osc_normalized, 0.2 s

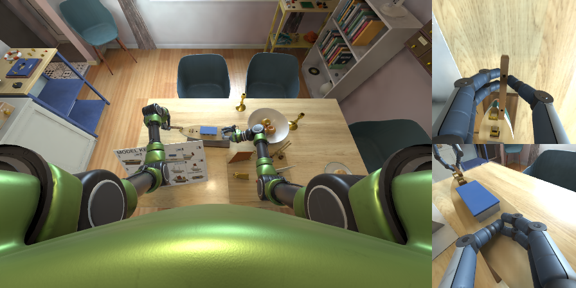R 557 -49 893, 56 67 -49, 77 -64 0, 0, tips 0 -8 144, 12 4 146, -12 0 141. L 600 326 886, -9 1 -100, 99 -13 -9, 6, tips 0 11 145, 12 -12 146, -12 -11 146. Base. Head 0 66. Camera 91 3 1732, 41 0 -91, 0 -100 0

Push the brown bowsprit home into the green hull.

[0.000, 0.000, 0.000, 0.000, 0.000, 0.000, 1.00, 0.000, 0.000, 0.000, 0.000, 0.000, 0.000, 0.000, 0.000, 0.000, 0.000, 0.000, 0.000, 0.000, 0.000, 0.000, 1.00, 0.000, 0.000, 0.000, 0.000, 0.000, 0.000, 0.000, 0.000, 0.000, 0.000, 0.000, 0.000, 0.000, 0.000]
